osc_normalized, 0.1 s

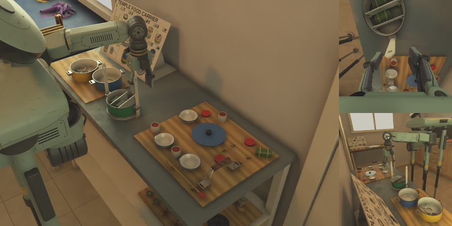R 627 217 948, 1 0 -100, 100 1 1, 66. Base. Camera 36 -776 1742, 46 63 -63, 80 -59 0

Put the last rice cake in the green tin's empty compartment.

[0.068, -0.122, 0.036, 0.002, 0.001, -0.043, -0.12, 0.000, 0.000, 0.000]
